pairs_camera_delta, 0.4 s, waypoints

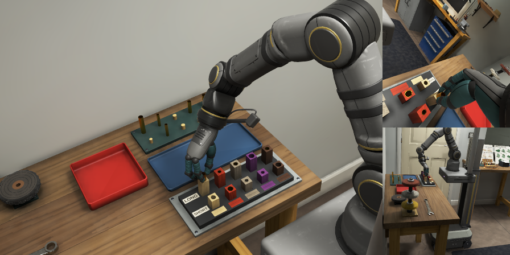R 26 102 1041, 9 76 65, -71 50 -49, 10, tips 13 27 105, 20 49 106, 6 50 106. Base. Camera 1673, -8 -74 -67

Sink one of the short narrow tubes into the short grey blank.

position x=-29 y=-57 z=+32 rotation rx=+1.3 ry=+6.1 rz=+5.7 grip=+16 thumb thumb_x=+0 thumb_y=-7 thumb_z=-1 index index_x=+0 index_y=+10 index_z=-1 middle middle_x=+0 middle_y=+9 middle_z=-1 | base forward=+0 left=+0 turn_left=+0.0
